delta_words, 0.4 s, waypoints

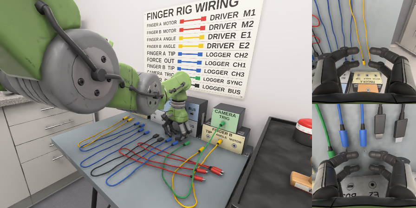R 96 372 625, 0 100 0, -69 0 73, 20, tips 18 -18 131, 18 18 131, -18 19 131, -18 -18 130. L -222 238 696, 1 100 0, -76 0 65, 20, tips 18 18 131, 18 -18 131, -18 -18 131, -18 18 131. Base. Camera 370, 0 32 95, 100 -1 0

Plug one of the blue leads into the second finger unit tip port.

R left 16 down 1 near 15 tipaway 0 close 1t500499501i500500500m500499500r500500500 L right 0 open 1t500500500i500500500m500501500r500499500 B500500500
